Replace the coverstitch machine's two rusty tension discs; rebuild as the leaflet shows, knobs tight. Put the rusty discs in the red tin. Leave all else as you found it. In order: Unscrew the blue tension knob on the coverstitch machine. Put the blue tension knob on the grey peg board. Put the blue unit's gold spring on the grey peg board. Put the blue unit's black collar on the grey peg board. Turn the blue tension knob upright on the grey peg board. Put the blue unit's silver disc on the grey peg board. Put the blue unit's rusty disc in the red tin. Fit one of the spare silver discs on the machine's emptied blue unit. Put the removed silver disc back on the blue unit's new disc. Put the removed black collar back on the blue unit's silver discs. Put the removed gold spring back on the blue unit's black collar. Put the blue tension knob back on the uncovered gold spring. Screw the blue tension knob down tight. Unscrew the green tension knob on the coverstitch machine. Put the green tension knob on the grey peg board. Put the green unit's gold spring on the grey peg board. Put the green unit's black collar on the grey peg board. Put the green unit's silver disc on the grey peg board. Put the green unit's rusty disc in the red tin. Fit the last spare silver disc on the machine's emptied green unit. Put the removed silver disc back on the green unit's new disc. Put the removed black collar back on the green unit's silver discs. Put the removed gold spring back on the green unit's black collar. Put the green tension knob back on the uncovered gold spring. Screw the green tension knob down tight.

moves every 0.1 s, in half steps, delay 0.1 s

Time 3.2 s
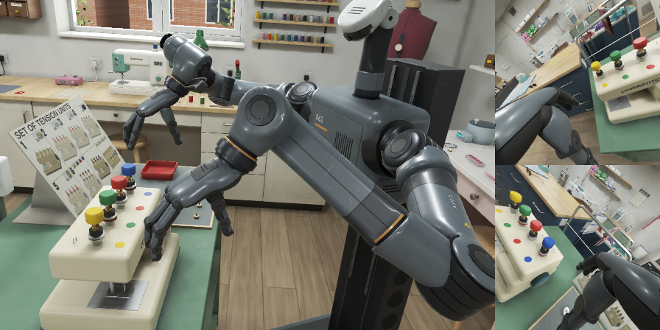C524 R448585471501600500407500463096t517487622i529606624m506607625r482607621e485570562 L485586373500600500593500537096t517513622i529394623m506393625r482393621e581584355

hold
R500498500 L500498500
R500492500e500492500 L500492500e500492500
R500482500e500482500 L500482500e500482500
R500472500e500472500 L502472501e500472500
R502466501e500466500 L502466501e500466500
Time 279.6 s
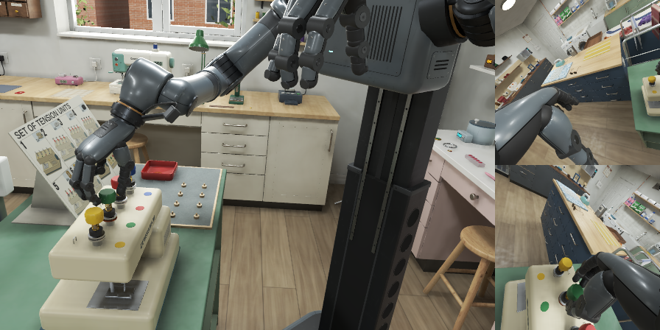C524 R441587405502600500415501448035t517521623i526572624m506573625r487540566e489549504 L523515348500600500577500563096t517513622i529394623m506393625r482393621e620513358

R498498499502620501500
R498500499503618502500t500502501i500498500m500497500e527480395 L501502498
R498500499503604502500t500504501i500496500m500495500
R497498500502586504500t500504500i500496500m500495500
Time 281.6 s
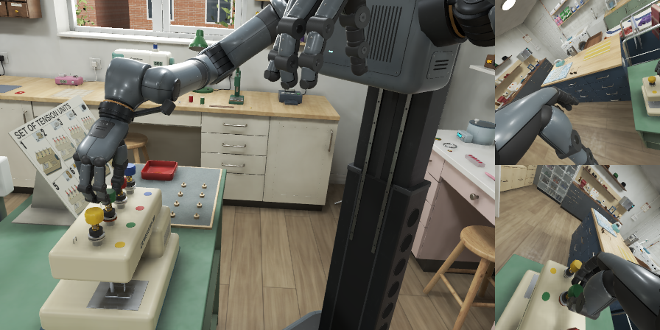C524 R442587406500600501486501401022t517527623i525564624m506566625r487540558e478538511 L523515347500600500578500563096t517513622i529394623m506393625r482393621e620513358

R500498503498396499500
R500498503500400497500t500508498i500497499m500495498
R502498501500408497500t500501500i500499500m500499500r500499500
R502498504500428497500t500499500i500501500m500501500 L499500502
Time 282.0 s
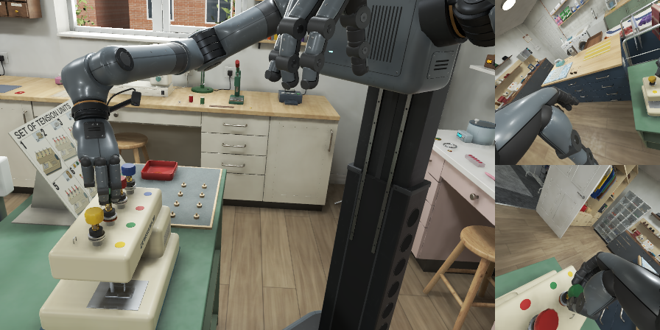C524 R442587406500600499561500421024t517525624i525565624m506566625r487541558e475529497 L523515347500600500577500563096t517513622i529394623m506393625r482393621e620513358

R503496502500464500500t500499500i500502500m500502500
R502498501500506500500t500498500i500503500m500502500
R497498500500550500500t500498500i500503500m500503500
R496498499500582500500t500496500i500505501m500505500r500500503
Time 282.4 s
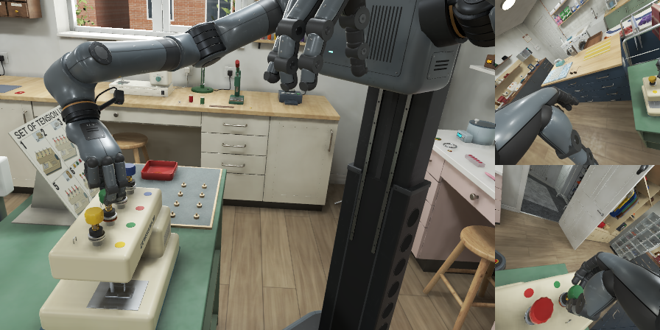C524 R442586406500600500548500412029t517523624i525568624m506569625r487540558e475529497 L523515347500600500577500563096t517513622i529394623m506393625r482393621e620513358

R500500497500596500500t500497500r500500505e514552581
R502500497498602499500i500504500r500500507 L502500501
R501498496498604499500e531552546
R502498494497604500500r500500504 L502500497
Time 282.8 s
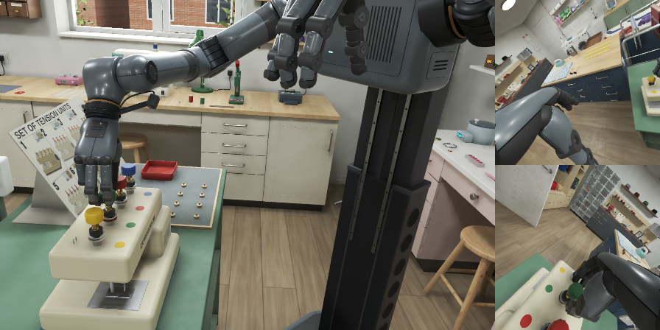C524 R442587406501600501485501401035t517520624i526572625m506573625r487540564e479539511 L523515348500600500578500563096t517513622i529394623m506393625r482393621e620514358

R502498494499608502500
R500500497499616502500t500501500
R497500498499620502500
R497500498499620502500
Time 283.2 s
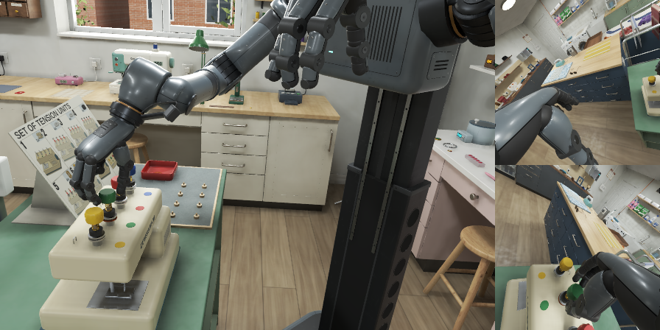C524 R441587405501600500417501445035t517521624i526573624m506573625r487540566e488549505 L523515348500600500577500563096t517513622i529394623m506393625r482393621e620513358

R498498496500618500500
R501500498502618501500t500502500i500499500m500497499e531486392
R500500500503608502500t500506500i500496500m500494499
R499498502503594502500
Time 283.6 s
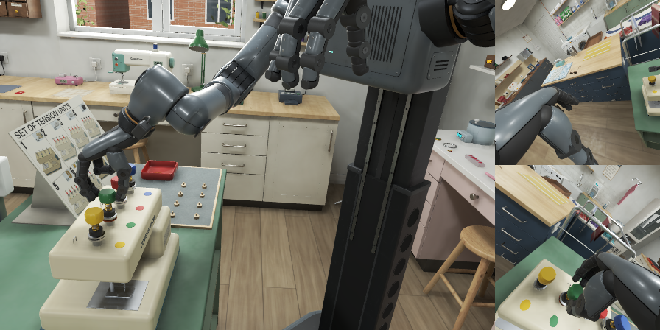C524 R441587405501600499406501533029t516524624i526571624m506569624r487540566e496548484 L523515347500600500577500563096t517513622i529394623m506393625r482393621e620513358

R502498501502558501500t500502500i500496500m500495500
R500498503502524501500t501499499i500496500m500496500e500484478 L498500503
Rt501499500i500496500m500501500
Ri500496500m500501500
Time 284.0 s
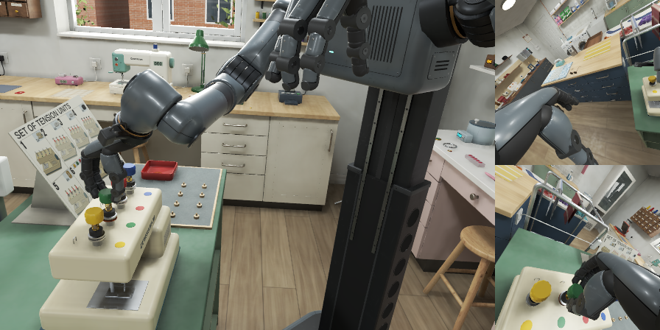C524 R441586406500600500413500550027t517523624i525566624m506567624r487540566e497544477 L523515347500600500577500563096t517513622i529394623m506393625r482393621e620513358

R500500500500498500500i500496500
R501500498500472500500t500502500i500501500
R501500496499436502500t500507498i500499499m500497499 L504500498
R501498498499406502500t500510498i500496499m500495499r500500497
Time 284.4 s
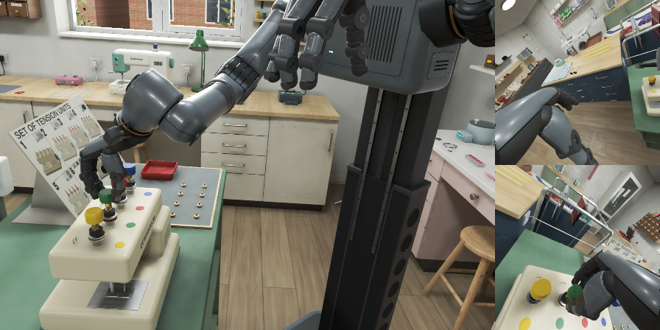C524 R441586405500600500404500529025t517524624i525566624m506567625r487540566e495547483 L523515347500600500577500563096t517513622i529394623m506393625r482393621e620514358

R500498503500390500500t501512497i500495499m500494498e464520607 L499498504
R500498503500382500500t500512497i500495499r500500497
R500498503500380500500t500513497i500495499m500494498r500500497
R500498503498380499500t500515496i500494498r500500497e457472582
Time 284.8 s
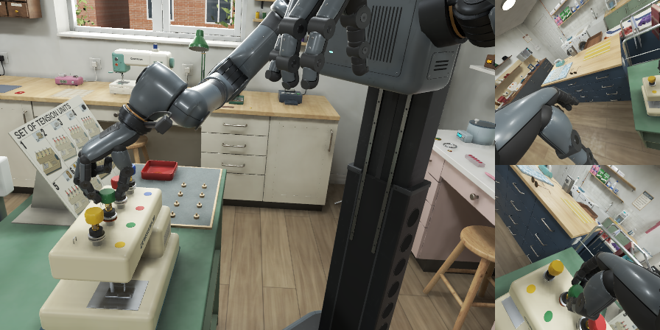C524 R442587405500600501415501447022t518526623i525564624m506566624r487540563e488549504 L523515348500600500577500563096t517513622i529394623m506393625r482393621e620514358

R499498504498382499500r500500497 L498500499
R500496503498386499500t500514496m500493497r500500497 L500500500
R499496502498392499500 L500500500
R499498502498396499500r500501498
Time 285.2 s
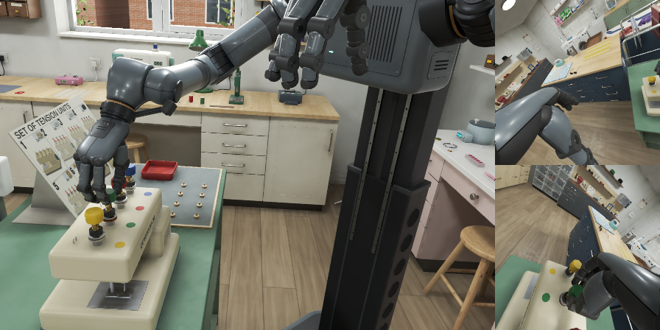C524 R442587405500600501483501402021t518527623i525564624m506566624r487540559e478538512 L523515348500600500578500563096t517513622i529394623m506393625r482393621e620514358

R498496503498398499500
R499496502498400499500
R500498500498406499500t500513497r500501499
R502498501498422499500
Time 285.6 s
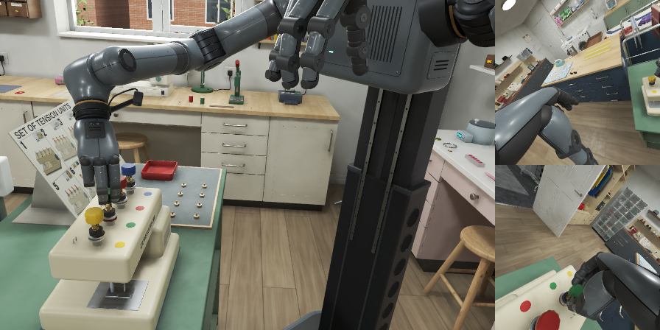C524 R442587406500600499558500419022t517527623i525564624m506566624r487542558e475529499 L523515347500600500577500563096t517513622i529394623m506393625r482393621e620513358

R502496501501456498500
R501494498501486498500r500501499
R501492498
R501490498500500500500
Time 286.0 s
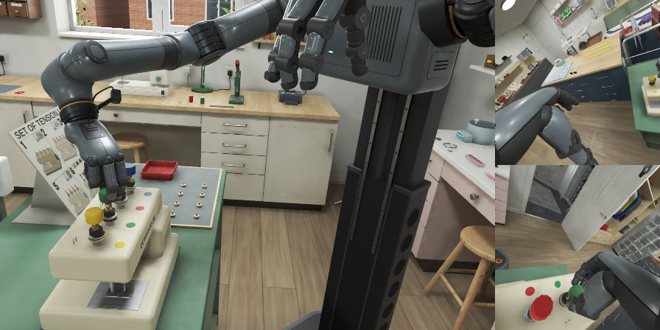C524 R442586406500600500568499426022t517527623i525564624m506566624r486543557e475526492 L523515347500600500578500563096t517513622i529394623m506393625r482393621e620513358

R500494500
hold
hold
hold
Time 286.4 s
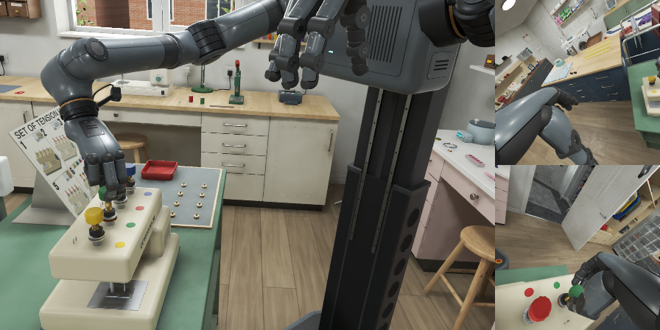C524 R442585406500600500568500427022t517527623i525564624m506566624r486543557e475526492 L523515347500600500577500563096t517513622i529394623m506393625r482393621e620513358

R502482501
R501466506500504500500
R497462525500526500500
R496468548500550500500
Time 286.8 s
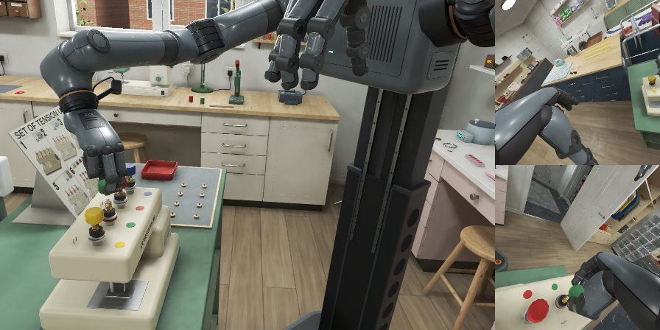C524 R442579409500600500558500418022t517527623i525564624m506566624r486543557e473526498 L523515347500600500577500563096t517513622i529394623m506393625r482393621e620513358

R496480573500572500500 L499498504
R497492585498586499500 L498498506
R499500589498590499500
R499500585498590499500
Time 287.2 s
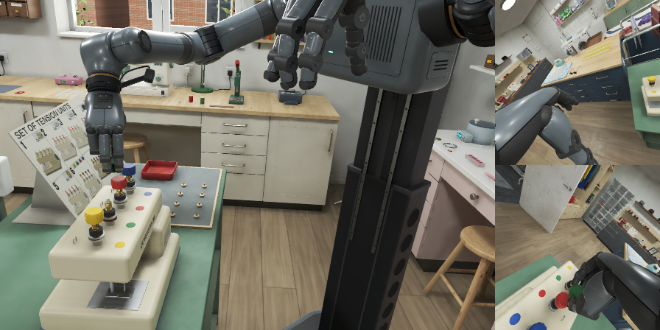C524 R441577427500600500499500400022t517527623i525564624m506566624r486543557e475530529 L523515348500600500578500563096t517513622i529394623m506393625r482393621e620514358

R501500579498588499500 L503500495
R501502579498588499500
R499506585500590500500
R497512595500592500500
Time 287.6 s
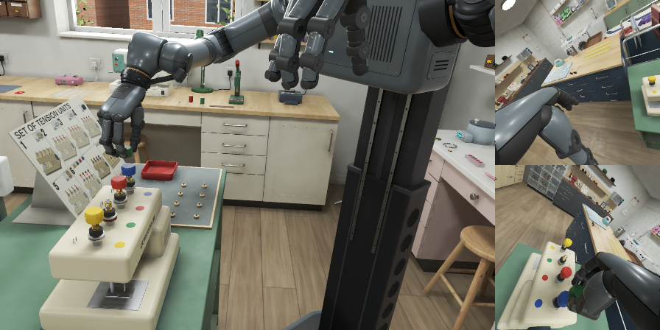C524 R442578442500600499445500417022t517527623i525564624m506566624r486543557e485533548 L523515347500600500578500563096t517513622i529394623m506393625r482393621e620513358

R496522604500586500500
R496532607503576500500
R496544604503562500500
R495556601503546500500
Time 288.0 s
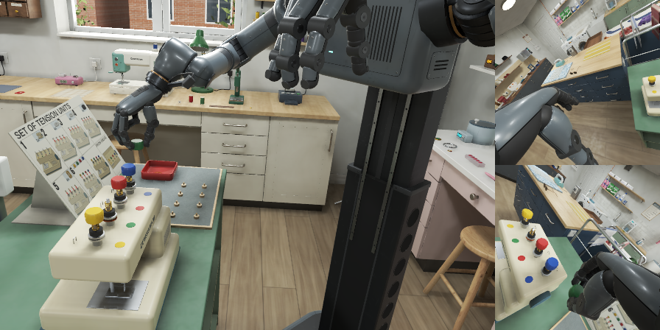C524 R441585466500600499407500462022t517527623i525564624m506566624r486543557e497538559 L523515347500600500577500563096t517513622i529394623m506393625r482393621e620513358

R496566597503528500500
R496572593
R499576589502504501500
R499578589
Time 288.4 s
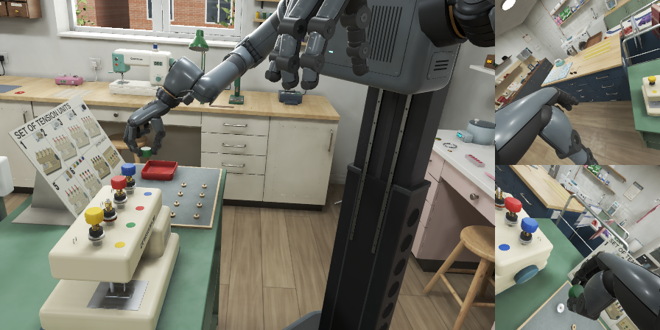C524 R441598484500600500404500471022t517527623i525564624m506566624r486543557e509537569 L523515347500600500577500563096t517513622i529394623m506393625r482393621e620513358

R499576585
R499574585 L500500500
R499576585
R498574584
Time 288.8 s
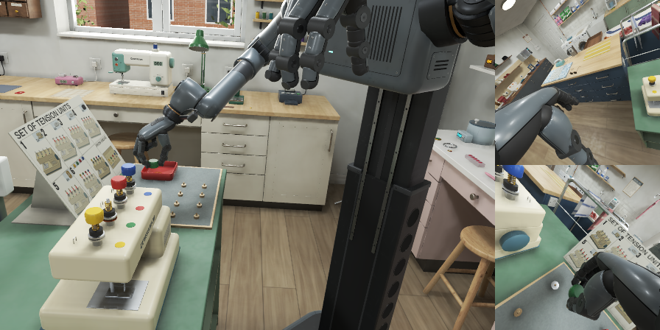C524 R440616504500600500404500471022t517527623i525564624m506566624r486543557e518536575 L523515347500600500577500563096t517513622i529394623m506393625r482393621e620513358

R499574578
R500574566t502514497e521514498
R501574544
R500570522
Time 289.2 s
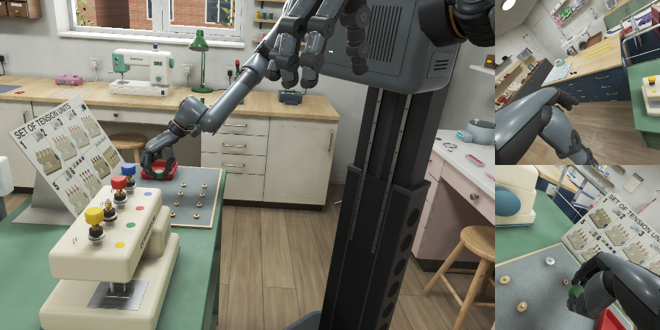C524 R440630516500600500404500471022t517527623i525564624m506566624r486543557e523539574 L523515348500600500578500563096t517513622i529394623m506393625r482393621e620513358

R500558507
R502542501
R503522500
R500506500500500500500
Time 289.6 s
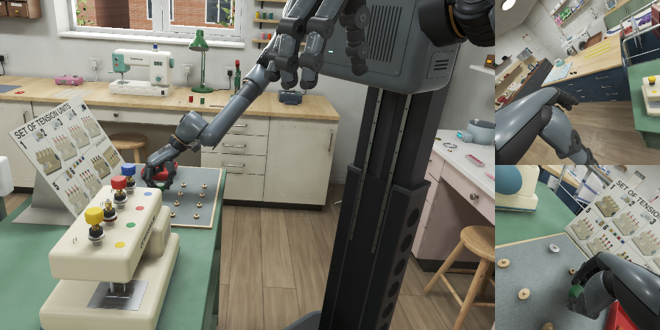C524 R441640517500600500404500471022t517527623i525564624m506566624r486543557e525545570 L523515347500600500577500563096t517513622i529394623m506393625r482393621e620513358

hold
hold
hold
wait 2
R500508500
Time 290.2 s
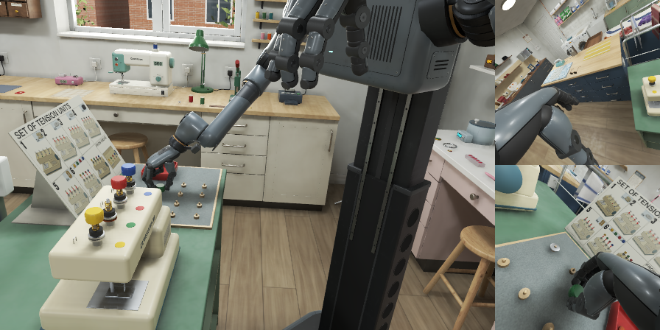C524 R440640517500600500404500471022t517527623i525564624m506566624r486543557e524545570 L523515347500600500577500563096t517513622i529394623m506393625r482393621e620513358

R500516500
R500518500
R502516501t501510497i500495499m500495498
Rt500503499i500498499m500498499
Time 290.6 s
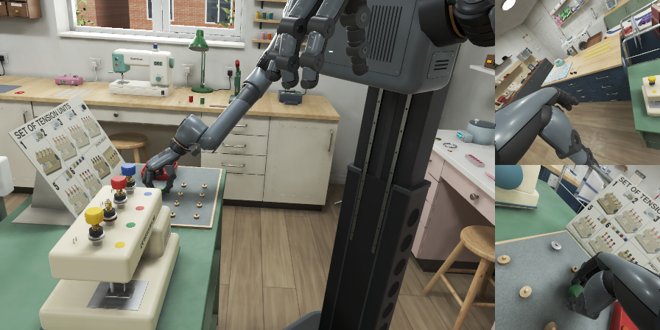C524 R440643517500600500404500471022t517527623i525564624m506566624r486543557e525547568 L523515347500600500577500563096t517513622i529394623m506393625r482393621e620513358

R500504500t500499500i500501500m500501500
Rt500499500m500501500
Rt500499500i500502500m500502500
Rt500498500i500503500m500502500
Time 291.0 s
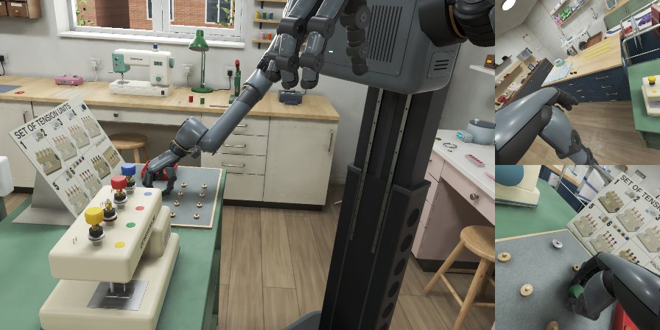C524 R440644517500600500404500471025t517525623i525565624m506568624r486543557e525548568 L523515347500600500577500563096t517513622i529394623m506393625r482393621e620513358

Rt500495500i501507500m500506500r500499502
Rr500499505
Rm500503500r500499505
Ri500502500r500499505
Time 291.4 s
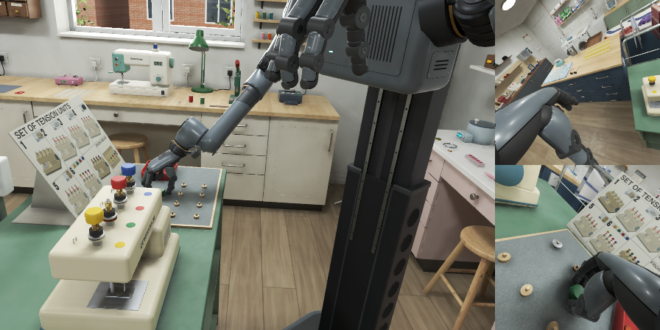C524 R440644517500600500404500471035t517521623i526572624m506573624r487542560e525548568 L523515347500600500577500563096t517513622i529394623m506393625r482393621e620513358

Rr500499505
Rr500499504
Rr500500503
hold
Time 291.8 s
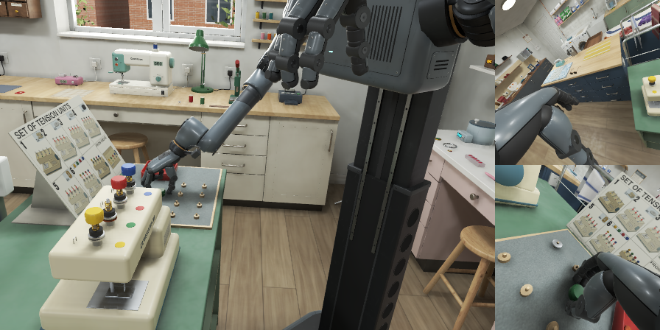C524 R440644517500600500404500471037t517520623i526573624m506573624r487541566e525548568 L523515347500600500577500563096t517513622i529394623m506393625r482393621e620513358

Rr500500501
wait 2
R500482500
R500462500
R499440502
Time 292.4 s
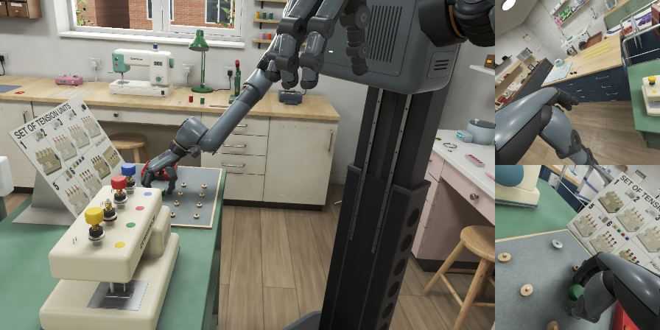C524 R440641517500600500404500471037t517520623i526573624m506573624r487540567e525545570 L523515347500600500577500563096t517513622i529394623m506393625r482393621e620513358

R500422500
R500406486e481438541
R500400468t500503500i500499500m500498500e475440532
R500408444t500505500i500497500m500496500e471460514
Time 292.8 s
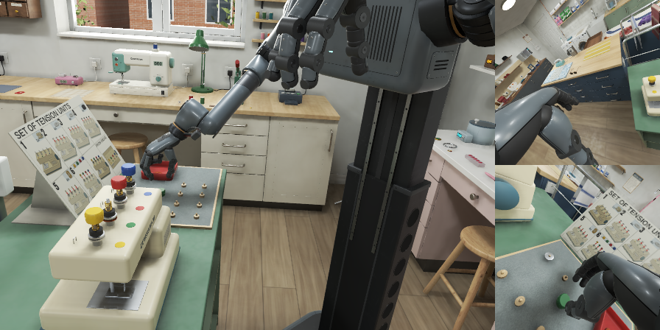C524 R440624515500600500404500471037t517520623i526573624m506573624r487540567e522534578 L523515348500600500577500563096t517513622i529394623m506393625r482393621e620513358

R501420422m500496500e466484496
R501430411t500504500i500497500m500496500e461498485
R502430409t500504500i500497500m500496500e457504477
R502430409m500496500e455510471
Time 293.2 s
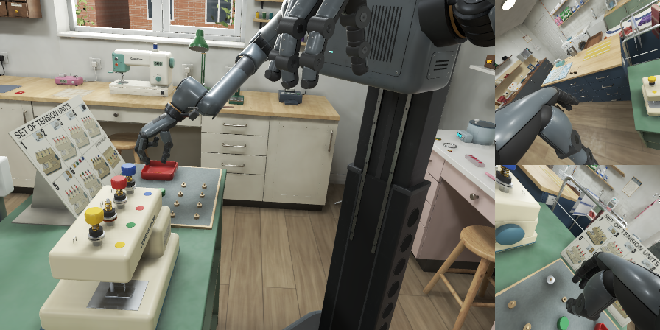C524 R441607498500600500404500471027t517525623i526570624m506568624r487540567e514532575 L523515347500600500577500563096t517513622i529394623m506393625r482393621e620513358

R502430409t500503500i500497500e451514466
R501432411
R502432409i500501501
R500436405t500506498i500499500m500497499r500500498
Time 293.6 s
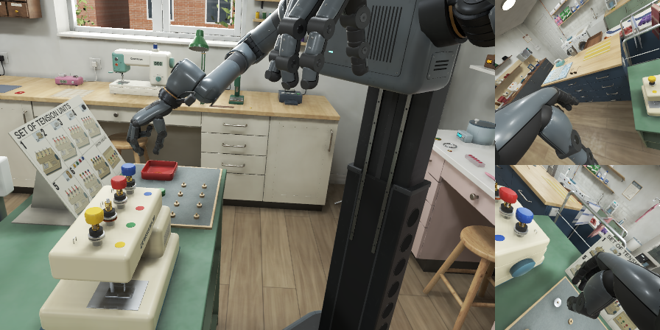C524 R441592479500600500404500471021t517528623i525566624m506565624r487540567e503536566 L523515347500600500577500563096t517513622i529394623m506393625r482393621e620513358

R501442401t500499500i500501500m500501500r500499500
R502452396t500504499i500498499m500498499r500500499
R501462393t500507498i500496499m500497499r500500498
R502472389t501511497i500495499m500495498r500500497
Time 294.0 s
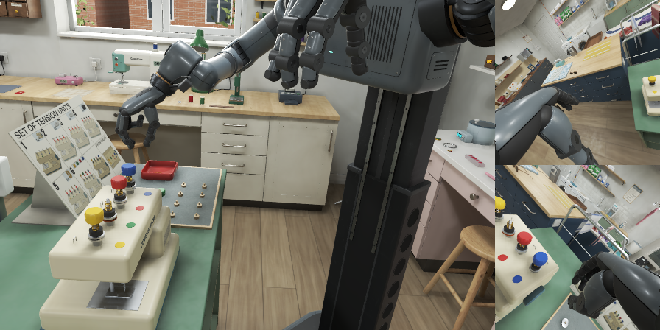C524 R441580455500600500404500471015t517533622i525566624m506563623r487540565e492542548 L523515347500600500577500563096t517513622i529394623m506393625r482393621e620513358

R503482387t501508498m500496499r500500497
R504492386t500493502i500503501m500503502r500500503e468512395
R501496386t499489503i500503501m500505502e474504394
R501498386i500502501e481500394
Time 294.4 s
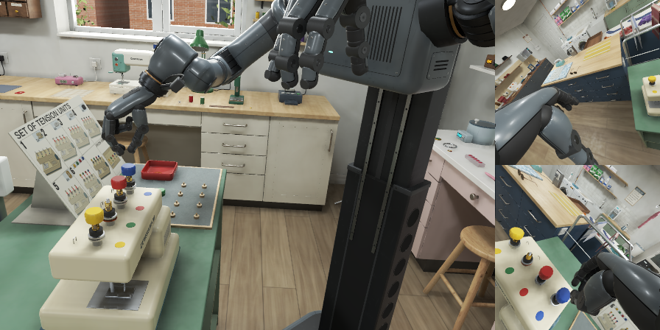C524 R442577433500600501404500471011t518535622i525564624m506562624r487540565e485545525 L523515347500600500577500563096t517513622i529394623m506393625r482393621e620513358

R503500387
R503508397497500500500
R503518412
R501530447
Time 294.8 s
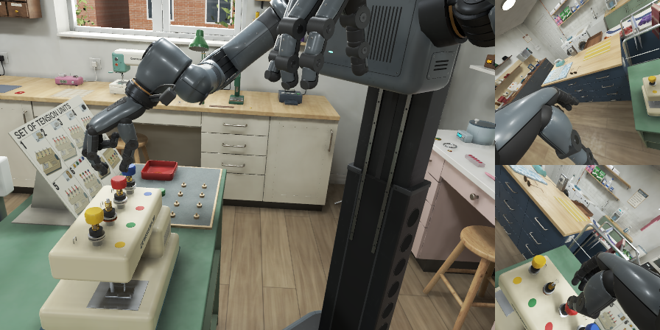C524 R442578410500600500404500471020t517528623i525565624m506565624r487540567e484544504 L523515347500600500577500563096t517513622i529394623m506393625r482393621e620513358

R499534480
R497524500 L499498504
hold
L499500502
